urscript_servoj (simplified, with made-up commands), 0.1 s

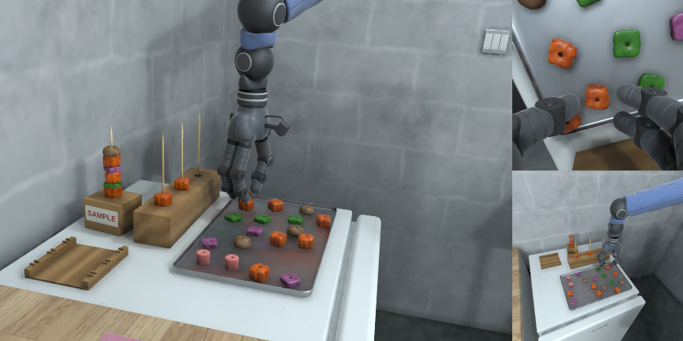R joints 109 43 -125 108 -65 6 91, 729 -295 53, 0 0 -100, 49 87 -1, 34, tips 0 -29 176, 15 27 178, -15 27 178. Torso joints 713. Base. Camera 625 708 419, 8 -95 -31, -99 -11 6
servoj([1.9060, 0.7535, -2.1901, 1.8848, -1.1401, 0.1107, 1.5935])
rq_move(199)
set_thumb([0.000, -0.029, 0.176])
set_index([0.015, 0.027, 0.178])
set_middle([-0.015, 0.027, 0.178])
set_torso([0.713])
set_base([0.000, 0.000, 0.0000])

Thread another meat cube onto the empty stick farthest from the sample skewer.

servoj([1.8805, 0.7537, -2.1919, 1.8796, -1.1250, 0.0880, 1.5832])
rq_move(203)
set_thumb([0.000, -0.027, 0.176])
set_index([0.015, 0.026, 0.178])
set_middle([-0.015, 0.026, 0.177])
